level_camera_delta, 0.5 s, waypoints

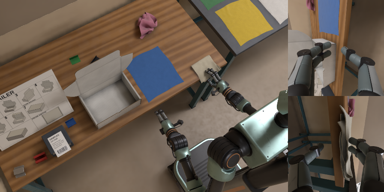R 489 1695 829, -60 21 77, -11 -98 18, 59, tips 0 -39 145, 12 38 147, -12 38 147. L 175 1576 523, -32 57 76, 30 82 -48, 23, tips 0 21 145, 12 -19 146, -12 -19 146. Base. Camera 2476, 6 93 37, 100 -6 0

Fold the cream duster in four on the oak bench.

R504501493500500500501t500500500i500500500m500500500 L500500500500500500501t500500500i500499500m500500500 B500500500
